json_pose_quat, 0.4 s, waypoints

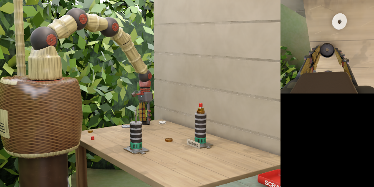R 732 175 28, -1 0 -100, -1 -100 0, 56. Base. Camera -653 -1913 581, 54 83 -15, 84 -54 -1
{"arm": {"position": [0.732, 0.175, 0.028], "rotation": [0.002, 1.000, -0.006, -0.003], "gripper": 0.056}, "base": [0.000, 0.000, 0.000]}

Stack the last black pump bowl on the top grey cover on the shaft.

{"arm": {"position": [0.690, 0.121, 0.086], "rotation": [0.001, 1.000, -0.006, -0.002], "gripper": 0.053}}
